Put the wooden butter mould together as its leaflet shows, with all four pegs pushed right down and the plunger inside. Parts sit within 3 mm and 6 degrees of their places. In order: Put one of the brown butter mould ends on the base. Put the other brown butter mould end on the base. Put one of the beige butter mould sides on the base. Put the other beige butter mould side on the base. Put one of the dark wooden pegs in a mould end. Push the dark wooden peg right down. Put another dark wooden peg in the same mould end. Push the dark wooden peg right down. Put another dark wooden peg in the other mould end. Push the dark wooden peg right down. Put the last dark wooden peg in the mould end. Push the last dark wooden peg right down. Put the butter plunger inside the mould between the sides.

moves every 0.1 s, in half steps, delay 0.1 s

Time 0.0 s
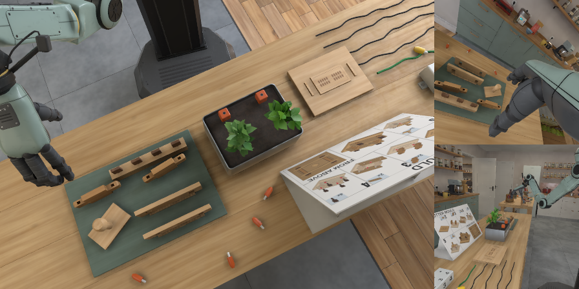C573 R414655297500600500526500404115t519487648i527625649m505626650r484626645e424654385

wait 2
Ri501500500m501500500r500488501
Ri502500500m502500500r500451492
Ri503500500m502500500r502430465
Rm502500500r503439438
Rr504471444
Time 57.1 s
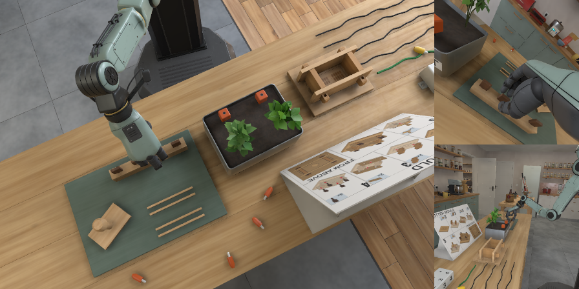C573 R451708309500600501549500413021t519536648i531576650m508577650r487548580e444672414

hold
hold
Rt500504500i498495498m499495498
Rt502511497i498495499
Rt502511497i498495498m499495498
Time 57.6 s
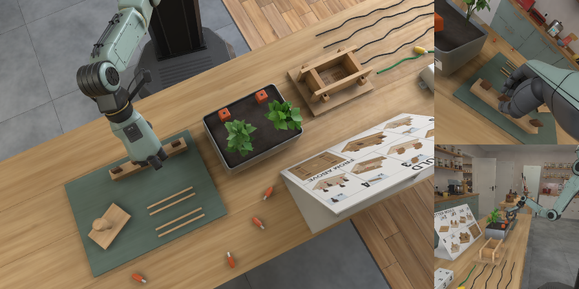C573 R451708309500600500549500413017t519538648i529574649m508574649r487548580e444672415

Rt502511497i499495498m499495498
Rt501508498i499495498m499495498
Rt501508498m499495498
Rt501508497i500495498m499495498
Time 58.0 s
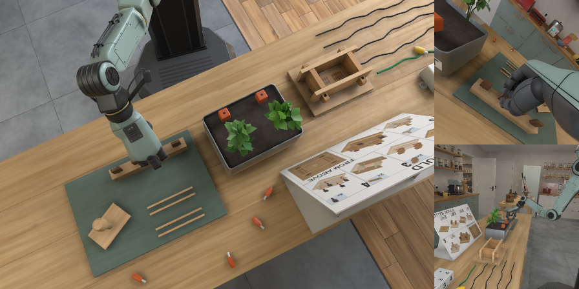C573 R451708309500600500549500413004t521547646i528571648m506570647r487548580e444672415

hold
Rt500508497
Rm500495497
hold
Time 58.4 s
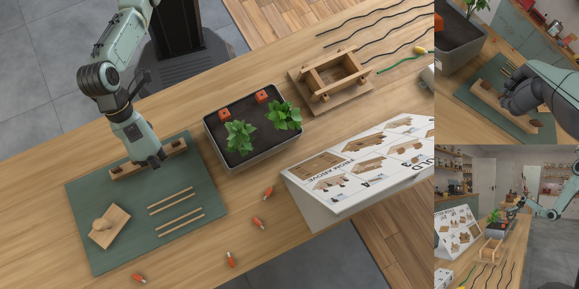C573 R451708309500600500549500413003t521547646i528570648m505569647r487548580e444672415

hold
R500478500
R502454501
R503442503
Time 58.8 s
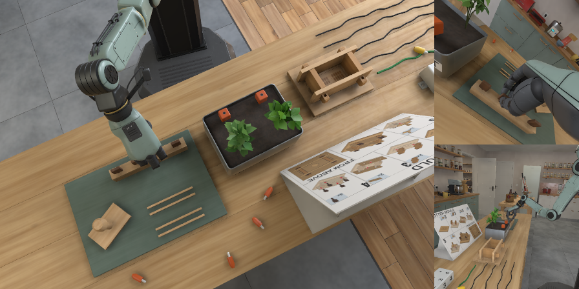C573 R451705309500600500549500413003t521547646i528570648m505568646r487548580e444672414

R506442513
R520442536500498500500
R537444559
R549452575
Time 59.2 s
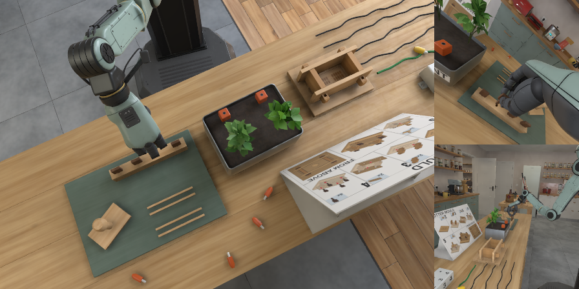C573 R455692314500600499550499413003t521547646i528570648m505568646r487548580e445672414

R557462582
R563470582501498498500
R568474580
R572480576
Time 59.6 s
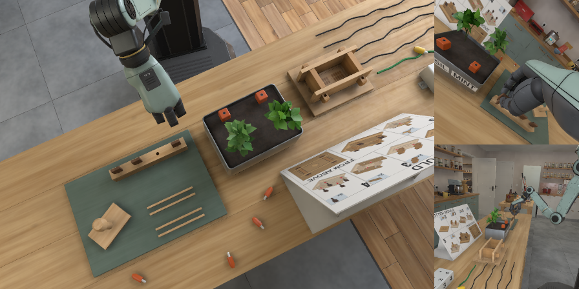C573 R468683332500600498551498414003t521547646i528570648m505568646r487548580e449676425

R577484574
R579488573
R582490571
R585494568501498498500
